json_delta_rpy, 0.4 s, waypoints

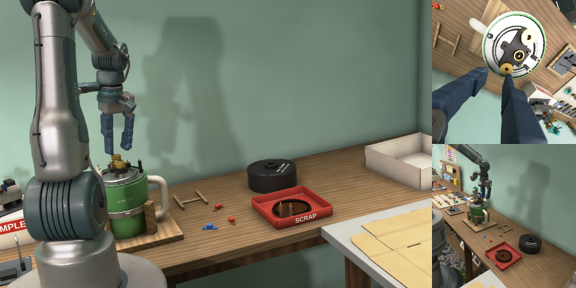R 489 77 231, 0 15 -99, -69 72 11, 32. Camera -866 -457 681, 93 17 -31, 15 -98 -10

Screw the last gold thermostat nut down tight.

{"arm": {"position": {"x": -15.8, "y": 1.7, "z": 3.3}, "rotation": {"roll": -8.0, "pitch": 0.1, "yaw": -0.4}}}
